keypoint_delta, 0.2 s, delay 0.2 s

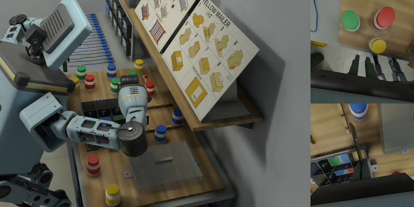R -39 1075 1219, 0 100 0, 27 0 -96, 2. L -394 1077 1613, 0 100 0, 29 0 -96, 18. Base. Camera 1208, 5 62 78, 100 -8 0

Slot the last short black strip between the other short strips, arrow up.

R428497563500500496498500505 L500500500 B500500500
